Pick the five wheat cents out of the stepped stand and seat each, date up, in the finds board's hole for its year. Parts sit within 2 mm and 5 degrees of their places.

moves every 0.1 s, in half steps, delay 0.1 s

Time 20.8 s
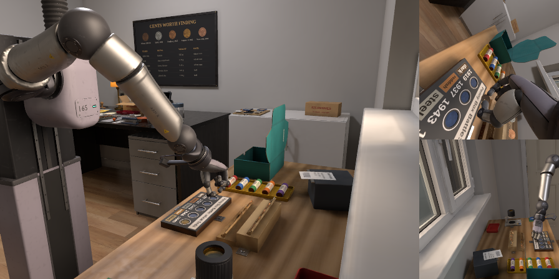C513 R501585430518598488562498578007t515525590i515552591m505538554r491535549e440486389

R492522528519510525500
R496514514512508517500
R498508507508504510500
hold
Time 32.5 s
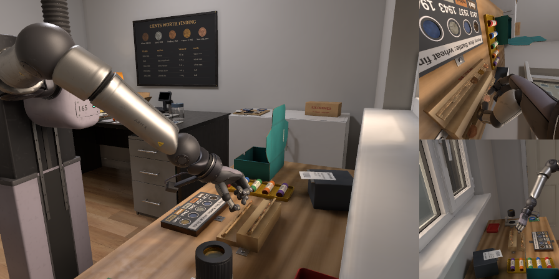C513 R517580397553579470551499586010t514524590i515555592m505537562r491534556e429498372

R528520478487494481500
R519516487
R513512494
R508508497
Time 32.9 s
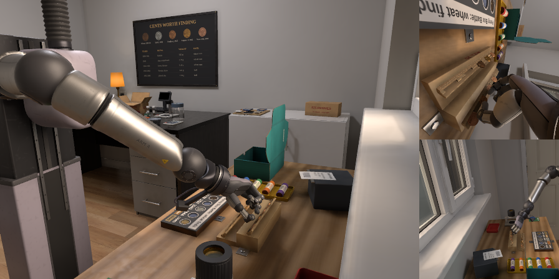C513 R522583393562571467548500588010t514524590i515555592m505537562r491534556e428505371

hold
hold
hold
hold
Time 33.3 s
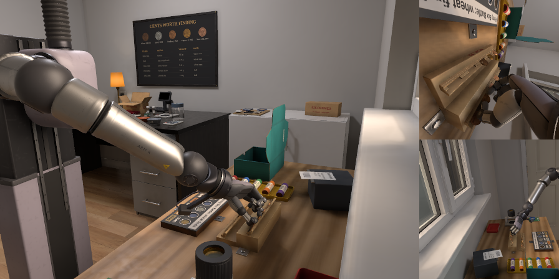C513 R523584392562571467548500588010t514524590i515555591m505537562r491534556e428508371

Rt500505500i500495500
hold
Ri500495500
Rt500499499i500499499
Rt501502498i501497498m500500499r500500498
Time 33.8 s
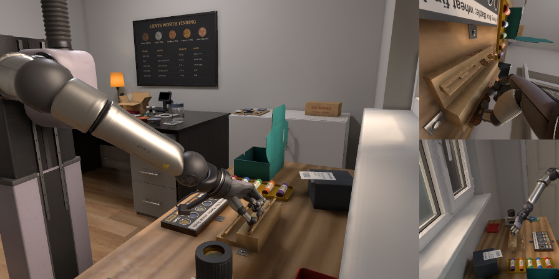C513 R523584392562571467548500588006t514526591i515553592m505537562r491534556e428508371

Ri501496498m500500497
R501498502t501503499r500500497
R501496502m500500497
R501494502m500500497r500500498
R502490499t500504499r500500498
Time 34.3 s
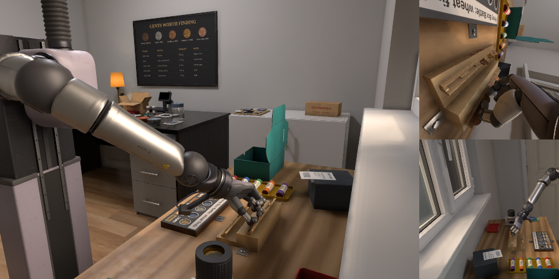C513 R523584392562571467548500588007t515525590i515552591m505537558r491534552e428508371

R501484504501502502500
R496480508504504507500m500500498r500500498
R488476521511506515500
R474476536516508524500
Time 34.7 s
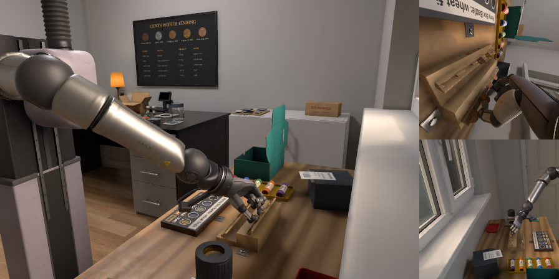C513 R523582392561572467548500588006t514525590i515552592m505537556r492534551e428506372

R459478554520510529500t501504498m500501499r500501499
R444482573523512532500
R436490585524514534500
R429496591525514536500
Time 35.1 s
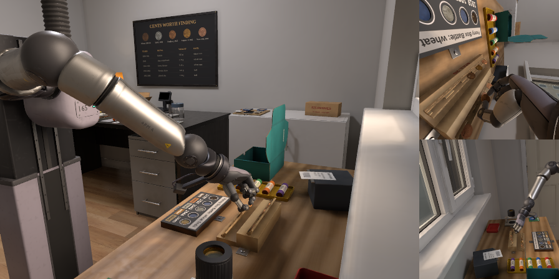C513 R518579400549583472553498585007t514525590i515552592m505538555r491535549e431495375

R427506592523514537500
R426514592524512534500
R431522589524512534500
R438528580524512534500
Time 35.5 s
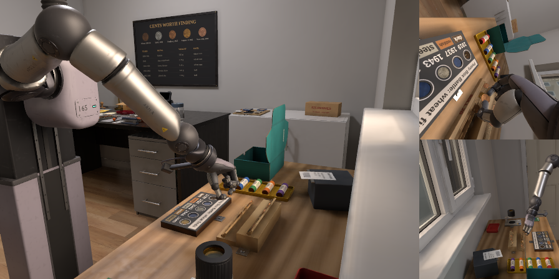C513 R504580416528594482560497580007t515526590i515552592m505538554r491535549e435484383

R451534567524512534500
R464538550523512532500
R475536534520510529500
R487528517516508522500
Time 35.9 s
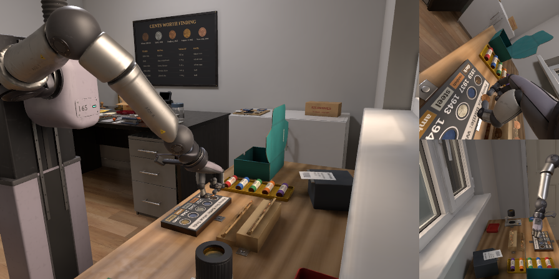C513 R496585426511599492565499576007t515526590i515552592m505538554r491535549e437486384

R494518508511506515500
R497510503
hold
hold
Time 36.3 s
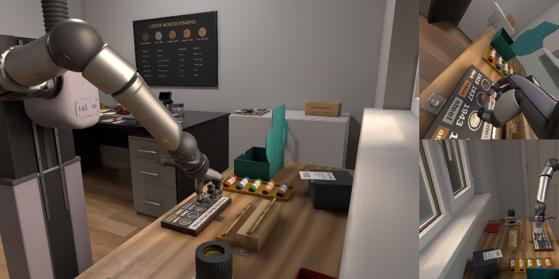C513 R495589428500600500568500573007t515526590i515552592m505538554r491535549e437491383

hold
R501498502
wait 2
R501502502497496499500
R499508503497492499500
R499510503
